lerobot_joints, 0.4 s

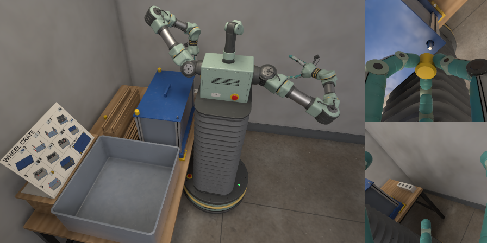R joints 122 123 -112 119 -50 60 -112, 333 -412 1102, 70 70 -13, 27 -43 -86, 142, tips 0 -82 146, 71 41 146, -71 41 146. L joints -25 136 33 138 -79 75 24, 299 256 1056, -7 3 -100, 96 -29 -8, 20, tips 0 19 145, 16 -9 144, -16 -9 144. Torso joints 357. Base. Camera -1164 -36 1892, 71 18 -68, 23 -97 -3
{"right_j1.pos": 122.3, "right_j2.pos": 123.4, "right_j3.pos": -111.7, "right_j4.pos": 119.2, "right_j5.pos": -49.8, "right_j6.pos": 60.4, "right_j7.pos": -112.4, "right_grip.pos": 100, "right_thumb_x.pos": 0.0, "right_thumb_y.pos": -81.8, "right_thumb_z.pos": 146.3, "right_index_x.pos": 71.4, "right_index_y.pos": 41.4, "right_index_z.pos": 146.4, "right_middle_x.pos": -71.1, "right_middle_y.pos": 40.7, "right_middle_z.pos": 146.2, "left_j1.pos": -25.1, "left_j2.pos": 135.7, "left_j3.pos": 32.6, "left_j4.pos": 138.3, "left_j5.pos": -79.3, "left_j6.pos": 75.3, "left_j7.pos": 24.4, "left_grip.pos": 14, "left_thumb_x.pos": 0.0, "left_thumb_y.pos": 18.6, "left_thumb_z.pos": 144.8, "left_index_x.pos": 15.6, "left_index_y.pos": -8.9, "left_index_z.pos": 144.4, "left_middle_x.pos": -15.6, "left_middle_y.pos": -9.1, "left_middle_z.pos": 144.2, "t1.pos": 356.6, "forward.pos": 0.0, "left.pos": 0.0, "turn_left.pos": 0.0}

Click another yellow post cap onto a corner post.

{"right_j1.pos": 122.3, "right_j2.pos": 123.4, "right_j3.pos": -111.7, "right_j4.pos": 119.2, "right_j5.pos": -49.8, "right_j6.pos": 60.3, "right_j7.pos": -112.3, "right_grip.pos": 100, "right_thumb_x.pos": 0.0, "right_thumb_y.pos": -82.5, "right_thumb_z.pos": 146.9, "right_index_x.pos": 71.3, "right_index_y.pos": 41.3, "right_index_z.pos": 146.5, "right_middle_x.pos": -71.1, "right_middle_y.pos": 40.7, "right_middle_z.pos": 146.3, "left_j1.pos": -28.3, "left_j2.pos": 136.2, "left_j3.pos": 31.9, "left_j4.pos": 139.3, "left_j5.pos": -81.9, "left_j6.pos": 72.0, "left_j7.pos": 27.8, "left_grip.pos": 4, "left_thumb_x.pos": 0.0, "left_thumb_y.pos": -5.5, "left_thumb_z.pos": 130.8, "left_index_x.pos": -12.6, "left_index_y.pos": 7.9, "left_index_z.pos": 123.4, "left_middle_x.pos": 13.7, "left_middle_y.pos": 7.7, "left_middle_z.pos": 123.1, "t1.pos": 356.6, "forward.pos": 0.1, "left.pos": 0.0, "turn_left.pos": 0.0}
